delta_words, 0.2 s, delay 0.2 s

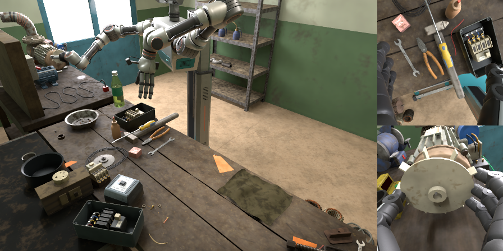R -955 590 1918, -70 18 69, 71 15 69, 90, tips 0 -58 145, 23 53 146, 0 50 146, -23 45 147. L -217 486 1105, -29 95 -6, -38 -6 92, 126, tips 0 76 145, 23 -74 146, 0 -74 147, -23 -73 146. Base. Camera 757, 0 53 85, 100 0 0

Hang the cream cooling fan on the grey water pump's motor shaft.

R left 5 down 46 away 3 tipaway 0 close 15t500517501i500488501m500490500r500495499 L right 0 tipaway 0t500500500i500500500m500500500r500500500
